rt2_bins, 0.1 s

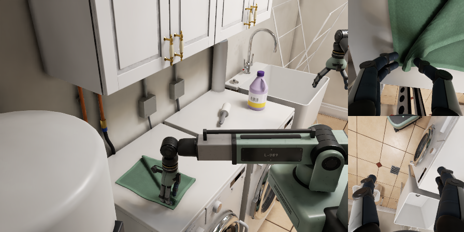R 573 -184 286, 0 0 -100, 37 93 0, 126, tips 0 -75 146, 12 74 147, -12 74 147. L 189 668 32, 0 0 -100, 79 -62 0, 31, tips 0 25 145, 12 -24 147, -12 -23 146. Camera -710 767 931, 86 -11 -50, -13 -99 -1

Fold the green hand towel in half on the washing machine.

0 128 128 128 128 128 128 0 128 128 128 128 128 128 128 128 128 127 129 129 128 128 128 169 128 127 128 128 130 128 128 129 128
